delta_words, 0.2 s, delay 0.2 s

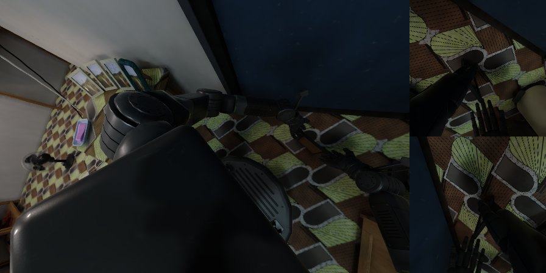R 256 746 101, -41 28 87, 22 96 -20, 28, tips 55 104 74, 27 143 97, 4 150 106, -17 145 98, -40 123 85. L 224 746 141, 76 28 -59, 15 -96 -25, 28, tips 56 -104 74, 26 -144 97, 4 -150 106, -17 -142 101, -40 -123 85. Base. Head 55 60. Camera 1001, -39 90 21, 92 40 0

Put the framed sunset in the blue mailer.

R right 4 up 1 near 5 tipaway 1 tipleft 1 close 2t501500500i500500500m499496504r500500500l500500499 L left 5 up 1 away 5 tipnear 1 close 2t500500500i500501500m498505505r500497496l500500500 B500500500
